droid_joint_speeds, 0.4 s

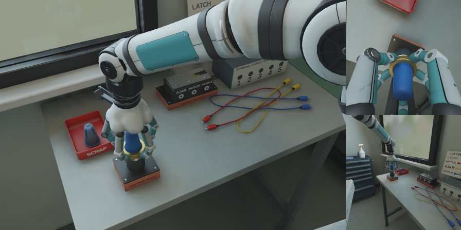R joints -38 25 96 0 59 150, 494 341 108, -1 0 -100, -38 -93 0, 53, tips 0 -34 146, 33 -10 146, 20 28 146, -21 28 146, -33 -11 146. Torso joints 625. Base. Camera -30 404 702, 69 -22 -69, -30 -95 0

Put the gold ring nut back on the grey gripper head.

[0.00, 0.00, 0.01, 0.01, -0.02, -0.10, 0.65, 0.000, -0.014, 0.003, 0.014, -0.003, 0.002, 0.010, 0.011, 0.002, -0.010, 0.015, 0.003, -0.015, -0.004, 0.002, 0.000, 0.000, 0.000, 0.000]
